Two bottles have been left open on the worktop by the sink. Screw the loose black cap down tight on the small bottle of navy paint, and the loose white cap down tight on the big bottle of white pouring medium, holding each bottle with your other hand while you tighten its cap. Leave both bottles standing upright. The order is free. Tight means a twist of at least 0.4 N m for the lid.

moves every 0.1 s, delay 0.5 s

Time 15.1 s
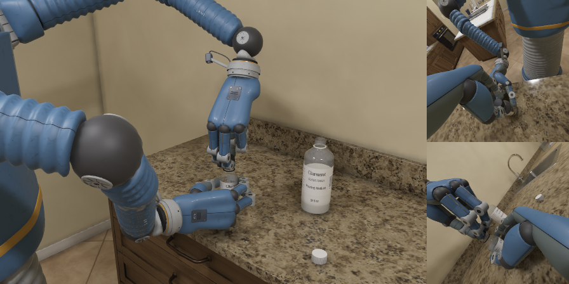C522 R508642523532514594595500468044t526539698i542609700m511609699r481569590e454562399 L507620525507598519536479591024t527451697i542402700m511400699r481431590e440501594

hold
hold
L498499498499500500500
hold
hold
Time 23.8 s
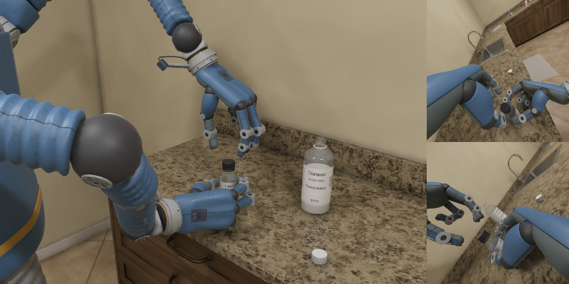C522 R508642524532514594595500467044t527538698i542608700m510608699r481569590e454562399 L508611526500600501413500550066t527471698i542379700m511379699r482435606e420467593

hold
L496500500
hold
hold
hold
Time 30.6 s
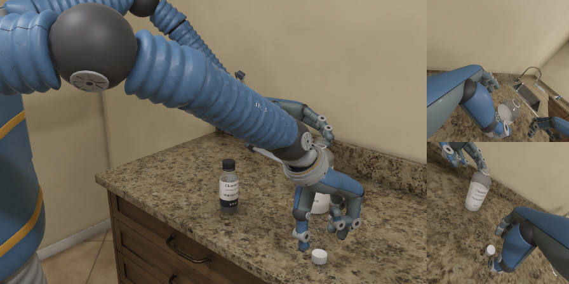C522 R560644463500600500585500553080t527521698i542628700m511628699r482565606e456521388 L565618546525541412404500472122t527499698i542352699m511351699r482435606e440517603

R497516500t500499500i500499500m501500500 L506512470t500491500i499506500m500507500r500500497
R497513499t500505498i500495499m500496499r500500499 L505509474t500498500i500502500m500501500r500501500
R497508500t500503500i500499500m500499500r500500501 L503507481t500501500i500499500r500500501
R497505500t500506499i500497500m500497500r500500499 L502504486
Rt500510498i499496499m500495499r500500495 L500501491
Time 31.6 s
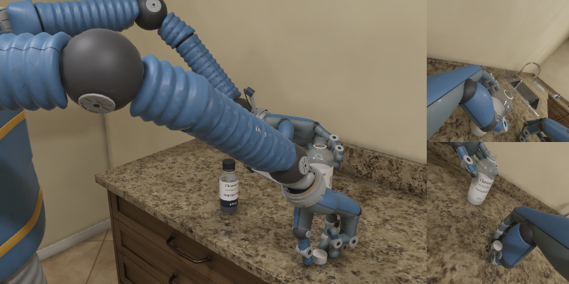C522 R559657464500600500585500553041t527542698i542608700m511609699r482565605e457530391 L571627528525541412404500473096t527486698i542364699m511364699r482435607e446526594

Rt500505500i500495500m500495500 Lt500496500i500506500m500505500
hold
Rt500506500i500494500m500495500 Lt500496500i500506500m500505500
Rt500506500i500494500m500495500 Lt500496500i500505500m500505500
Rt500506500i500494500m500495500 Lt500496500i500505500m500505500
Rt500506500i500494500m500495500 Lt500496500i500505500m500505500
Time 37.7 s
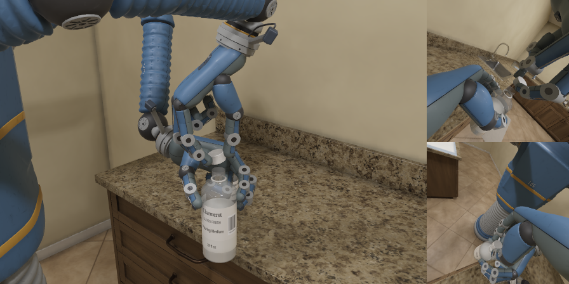C522 R498589461521598501402521497023t526550698i543598700m511600699r481568590e451501387 L500619463511541409401500488070t526474698i541379700m511378700r481431590e450503571

R498503500
R497507501
R497510501
R498511500
R498509499t503531490i496483494m499485493 L499497500
R498508499
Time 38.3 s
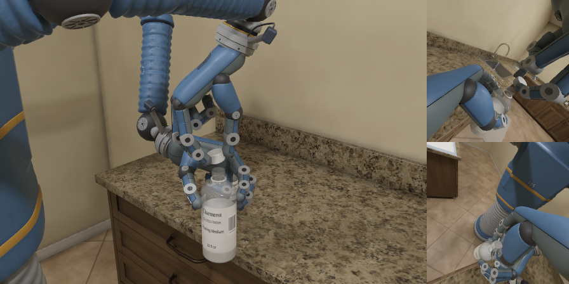C522 R498589461521598501402521497023t526550698i543598700m511600699r481568590e451501387 L500619463512541410401500487070t526474698i541379700m511378700r481431590e450503571

R499505499
R500503499
R502502499
R502501499
R503501499500500502500
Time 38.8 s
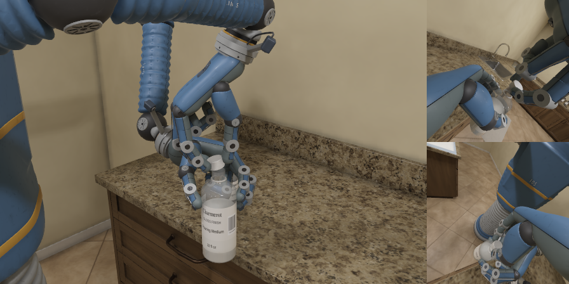C522 R498593462521598501402521496023t526549698i542598700m511599699r481568590e452503388 L500619463512541410401500487070t526474698i541379700m511378700r481431590e450503571

R503501499500500506500
R503501499500500509500
R503502500500500512500
R502503500499500512500
R501502500499500512500
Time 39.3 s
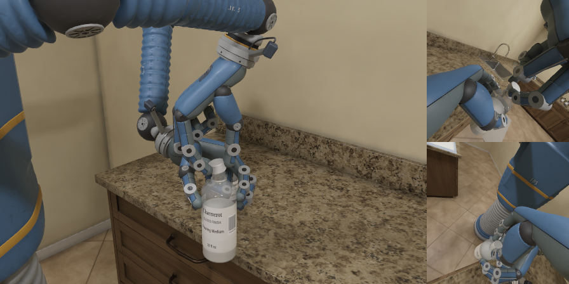C522 R499595462520598501402520496023t526549698i541598700m510599699r481568590e452504388 L500619463512541410401500487070t526474698i541379700m511378700r481431590e450503571

R500502500 Lt503468494i498516497m500516495
hold
hold
R497498498
hold
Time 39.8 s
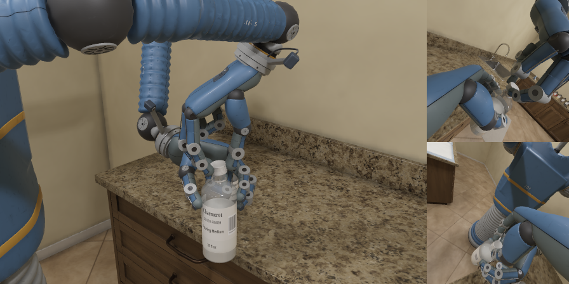C522 R500596462505600501400505496023t526549698i541598700m510599699r481568590e455511396 L500619463512541410401500487070t526474698i541379700m511378700r481431590e450503571

hold
hold
Re500500516
R498499499t502531490m500486494e499493519
Re496485523
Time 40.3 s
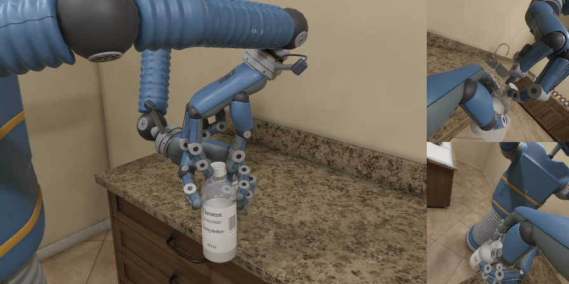C522 R500597462500600500400500496023t526549698i541598700m510599699r481568590e455514400 L500619463512541409401500487070t526474698i541379699m511378699r481431590e450503571

R498498499500500500500e495482526
Re496486525
Re496488526
Re496490526
Re495491526
Re495492528
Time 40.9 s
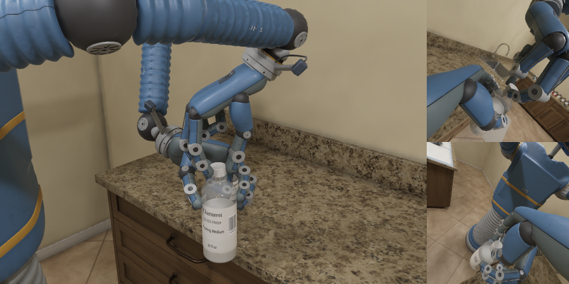C522 R500597462500600500400500496023t526549698i541598700m511599699r481568590e455510402 L500619463512541409401500487070t526474698i541379699m511378699r481431590e450503571

Re495494528
Re495496529
Re496499529
Re495500529
Re495502529
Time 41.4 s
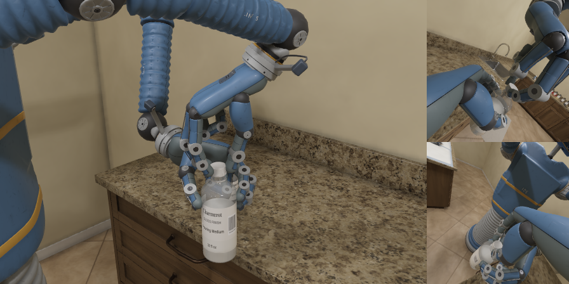C522 R500597462500600500400500496024t526549698i541598700m511599699r481568590e452501409 L500619464512541409401500487070t526474698i541379699m511378699r481431590e450503571

Re496504529
R498499498e499508525
R498502499e501512517
R498503498e504515510
R498504498
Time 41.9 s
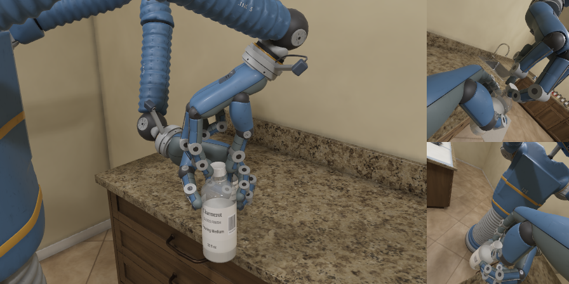C522 R500597462500600500400500496024t526549698i541598700m511599699r481568590e448494418 L500619464512541409401500487070t526474698i541379699m511378699r481431590e450503571

R498502498499504500500
R498501498500510500500
R498500499500520499500
R498500498501532499500
R498499498501544499500 Lt507468495
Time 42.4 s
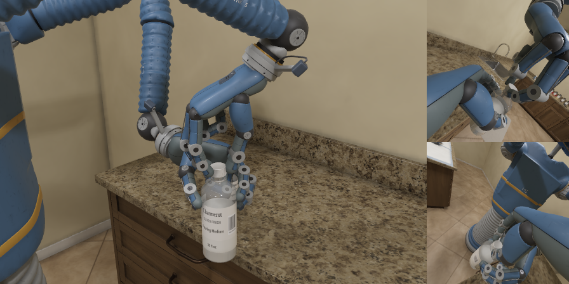C522 R500598462500600500400500496024t526549698i541598700m511599699r481568590e445491426 L500619464512541409401500487070t526474698i541379699m511378699r481431590e450503571

R498499498501556499500e497478458
R498499498501563499500
R498499498502567499500e482460455
R498499498502568499500
R498499498502569499500e471456466
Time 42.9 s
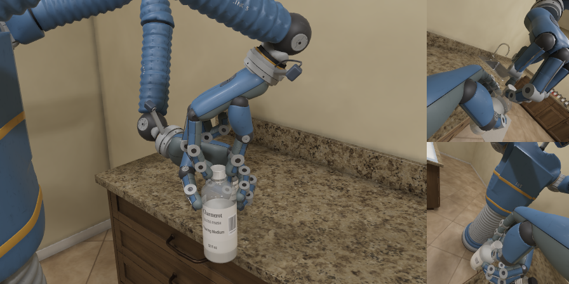C522 R500599462500600499401500515024t526549698i541598699m511600699r481568590e445490422 L500619464512541410401500487070t524474698i541379699m511377699r481431590e450503571

R499499498502568499500
R499499499501568499500e467460482
R499499498501566499500e469466488
R498499498501562499500
R498500497500558498500
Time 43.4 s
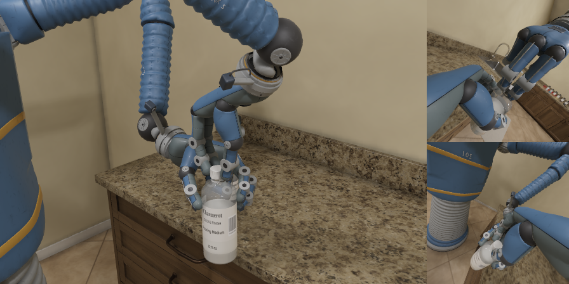C522 R500599462500600498448501585023t526549698i541598699m511599699r481568590e438473405 L500620463511541409401499487070t525474698i540379699m511377699r481431590e450504571

R497500497500554499500
R497500497500551499500e501502480
R497501498500550500500e508508488
R498501498500554500500
R498501499500559500500
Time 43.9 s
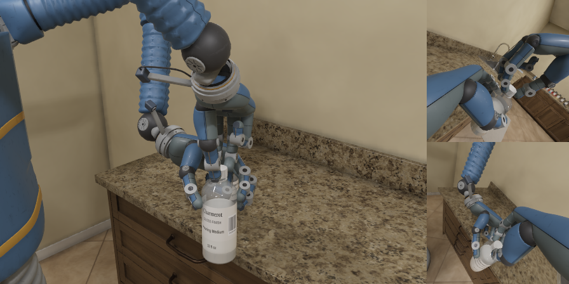C522 R500599462499600500542500591023t526549698i541598699m511599699r481568590e423454398 L500619463511541409401499487070t526474698i540378699m511377699r481431590e450504571

R497501500499563500500
R497500502499565500500 Lt503468494m500516496
R498501502498566500500
R498501501499567501500
R498502500499567501500
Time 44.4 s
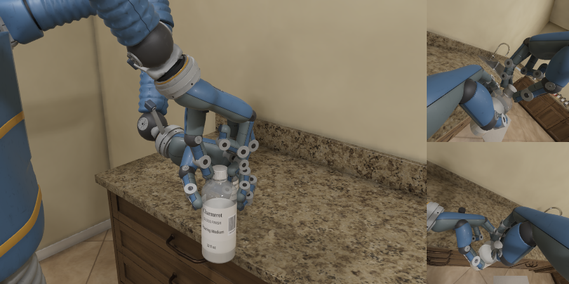C522 R500599462500600501594500535024t526549698i541598699m511599699r481568590e420452390 L500619463511541410401499487070t527474698i540378699m511378699r481431590e450503571

R498501499499567501500e527545550
R497501500499566501500
R497501501500564501500
R497501502500558501500e542559510
R498500501500550500500e545559492
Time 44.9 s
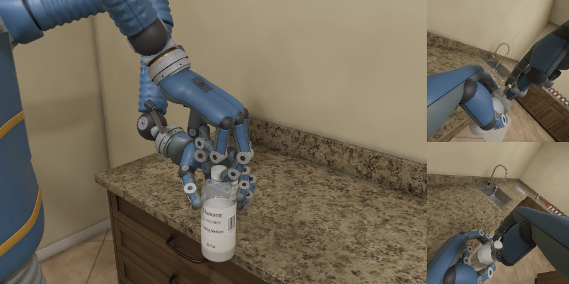C522 R500599462501600501583499444024t526549698i541598699m511599699r481568590e420453419 L500619463511541410401499487070t527474698i540378699m511378699r481431590e450503570

R499500499500538500500t512531491m499483494e541554483
R499501498501527500500
R498500498501516500500t517531491m499482493e520530489
R498499499 Lt509468495
Rt519531491i498489496
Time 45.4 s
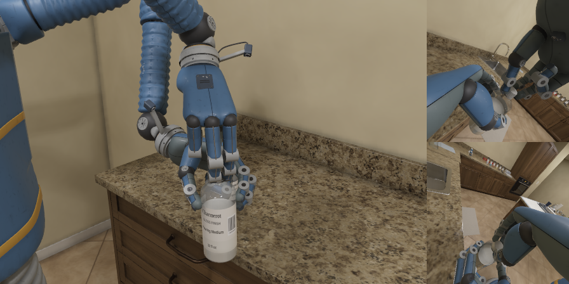C522 R500599462501600500502500400023t519550697i541596699m511601699r481568590e430471434 L499619463511541410401500488070t524474698i541379699m511378699r481431590e450503570

Lt511468495
Rt520532490m498481492
hold
R500500499501508500500t520532490
R499499499501516500500
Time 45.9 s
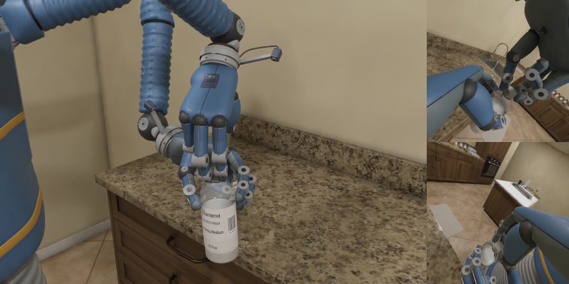C522 R500599462500600499465499406022t516550697i541593698m512602700r481568590e440483429 L499619463510541409401500489069t522474698i541380699m511377699r481431590e450503571

R499499499501518500500t519532490i497488496
Lt511467495
R499500499501507499500
hold
R499499499t518533489i497490496
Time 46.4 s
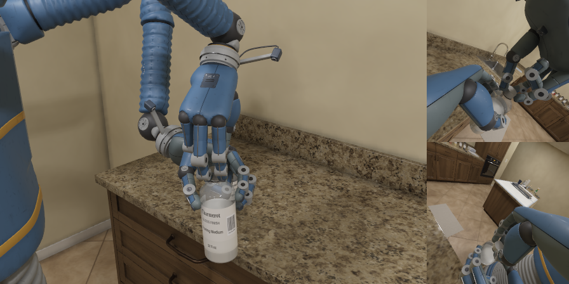C522 R500599462500600499464499407022t519549697i542593698m511602699r481568590e441484428 L499619463510541409401500489070t523474698i541380699m511378699r481431590e450503571

Lt512467494
R500499499501501500500t513522494i498493497m499487495
R499499499501499500500t503505499i500498499m500497499
R499498499501496500500t500499500i500501500m500501500
R498498499501495499500t500498500i500503501m500502500
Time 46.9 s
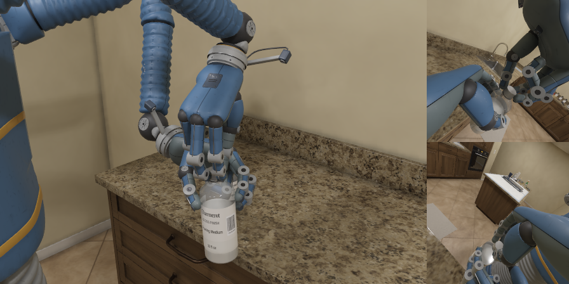C522 R500600462500600499451499413022t521549698i542592698m511602699r481568590e442487428 L499619463510541409401500489070t523474698i541380699m511378699r481431590e450503571

R498497499500495499500t500498500i500504501m500504500
R499497499500496499500t501497499i500508500m500505500r500499502
R500495499500496500500t503489499i501519500m500513500r500498508
R500491499t505482499i500525501m500516500r500496510
R499485499t504486500i500517501m500511500r500497510e499501504 Lt503467494
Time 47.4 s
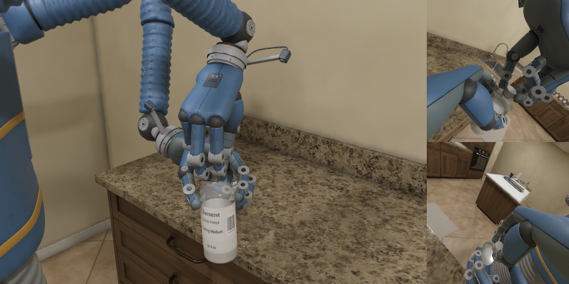C522 R500599462500600500453500412025t521546698i542592698m511603699r481568590e442486428 L499619463510541409401501489070t526475698i541380699m511378699r481431590e450503571

R499477499t502495501r500499508e497497504
R498473499 L500496500
R499472499r500500503 L504494505
R499477498t500501500 L512490512500499500500
R499485498r500500501 L524484522500498500500
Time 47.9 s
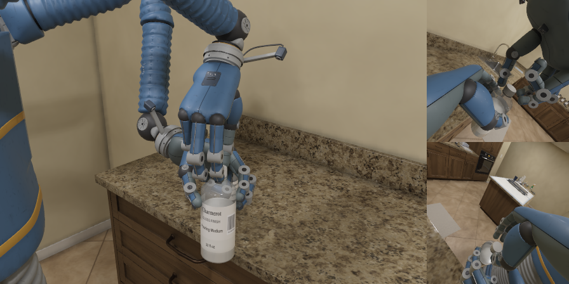C522 R500598462500600500459500409056t524533697i542614699m511617700r482566598e441484428 L500619464512541410401500487069t530475698i541380699m511379699r481431590e450503571

L533479531500498500500t502467494i499515498
L541475538500498500500
L545472542500497500500e485489531
L546471544500496499500e485492531
L546471544500496499500e486495529
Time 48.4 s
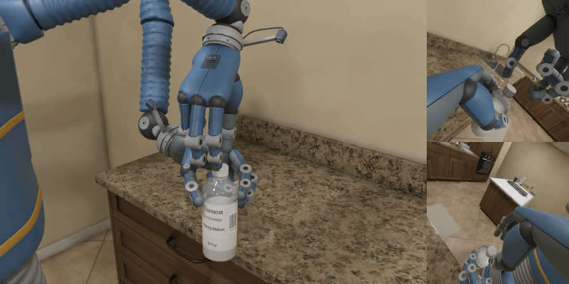C522 R500589462500600500459500409066t526528698i542620699m511621700r482564606e439479427 L501618465512541409401500487069t529475698i540380699m511379699r481431590e450502572

L546474543501496499500e488499526
L547480543501496500500
L547490543501496500500
L547502544500495499500
L546513544500495499500
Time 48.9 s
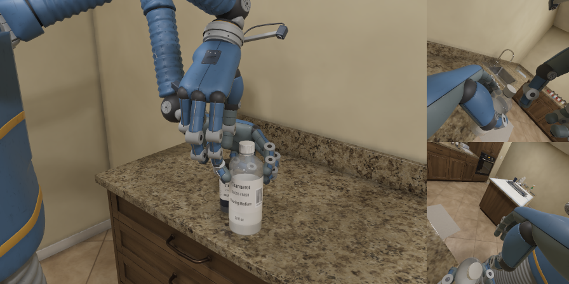C522 R500587462500600500459500409066t526528698i542620699m511621700r482564606e438479427 L518610480514540410401499484069t528475698i541380699m511379699r481431590e444496584

L546521543500495499500
L545525543500495499500t502467494
L545526542500495499500
L544526542500494499500
L542525539
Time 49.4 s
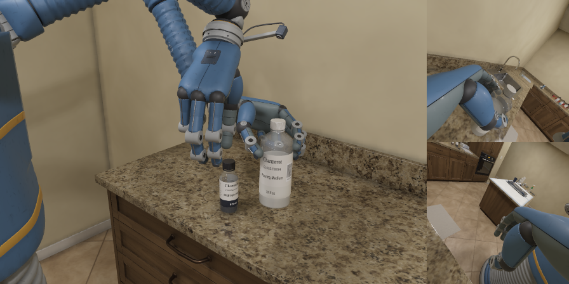C522 R500587462500600500459500409066t526528698i542620699m511621700r482564606e438478427 L539604498517541410402499481069t528475698i541380699m511379699r481431590e439497594

L536525533501495499500
L528523526501495499500
L517520515
L509515507
L502509501
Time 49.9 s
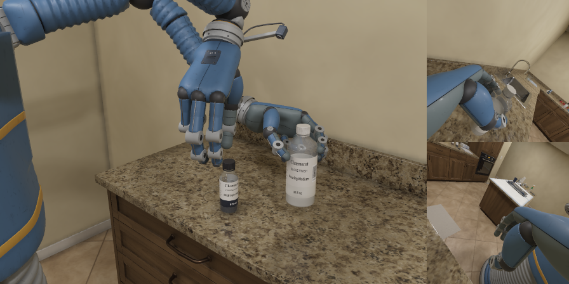C522 R500587462500600500459500409066t526528698i542620699m511621700r482564606e438478427 L558615517520540411403499477069t526474698i541380699m511378699r481431590e442513597

L499504498
hold
L498499498
hold
hold
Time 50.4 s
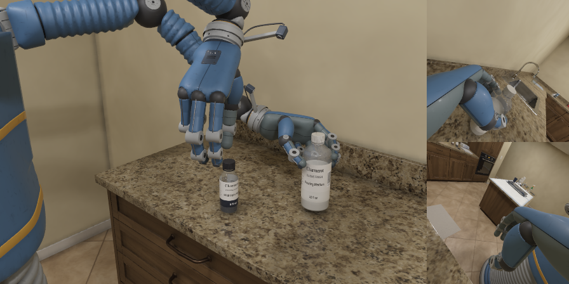C522 R500587462500600500459500409066t526528698i542620699m511621700r482564606e438478426 L570625528524541412403500474069t526474698i541380699m511378699r481431590e446525594

hold
hold
R499499499
hold
hold
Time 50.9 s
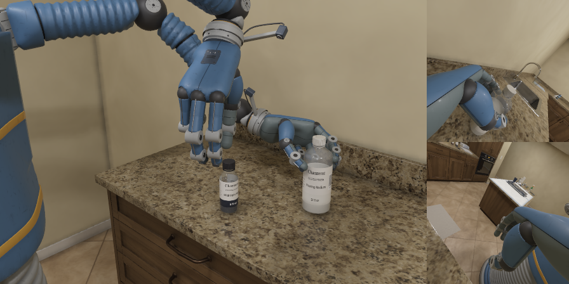C522 R500587462500600500459500409066t526528698i542620699m511621700r482564606e438478427 L571627528525541412404500472069t526474698i541380699m511378699r481431590e446527593

hold
L498499499t502479497i499510499m500510498
Lt500495500i500502500m500502500
Lt500501500i500499500m500499500
Lt499502500i500498500m500498500
L497499499t499502500i500497500m500497500
Lt499504500i500495500m500496500r500501502
Lt499512500i500486500m500487500r500502508
Lt500520499i500476499m500480500r500505510
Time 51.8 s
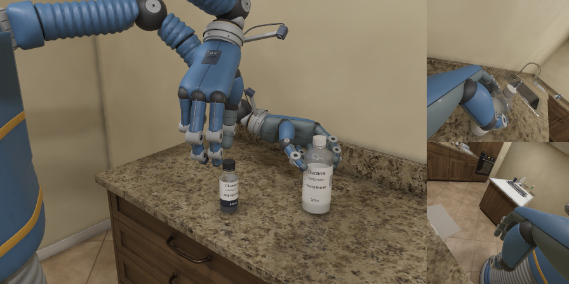C522 R500587462500600500459500409066t526528698i542620699m511621700r482564606e438479427 L571627528525541412404500472072t527476698i541378700m511377700r481431590e447527593

Lt500517500i500479500m500482500r500503511
Li500490500r500501508
Lt500502500i500499500r500500505
Li500502500r500500503
L498497500
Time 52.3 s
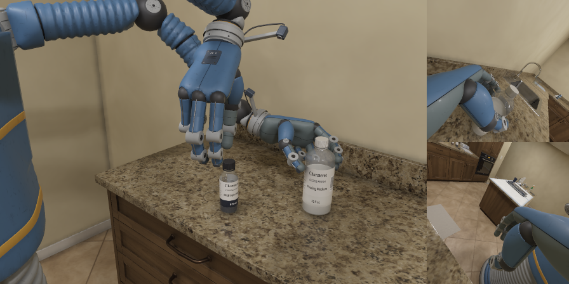C522 R500587462500600500459500409066t526528698i542620699m511621700r482564606e438479427 L571627528525541412404500472095t526486698i541365700m511366700r482433595e446527593

L497495504
L495492511
L492488520
L489485528
L487481534
L487479537
